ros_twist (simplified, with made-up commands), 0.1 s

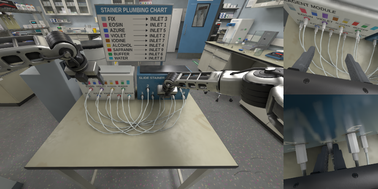R 650 -149 50, 49 0 -87, 1 -100 0, 12. L 541 230 223, 50 0 -87, 0 -100 0, 70. Base. Head 0 37. Camera 125 0 463, 80 0 -60, 0 -100 0

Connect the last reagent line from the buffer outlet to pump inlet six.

right_twist: {linear: {x: -0.022, y: 0.007, z: -0.001}, angular: {x: 0.00, y: 0.00, z: 0.00}}
right_gripper: {position: 0.000}
left_twist: {linear: {x: 0.000, y: 0.000, z: 0.000}, angular: {x: 0.00, y: 0.00, z: 0.00}}
left_gripper: {position: 0.070}
cmd_vel: {linear: {x: 0.000, y: 0.000}, angular: {z: 0.00}}
head: {pan: 0.00, tilt: 0.00}
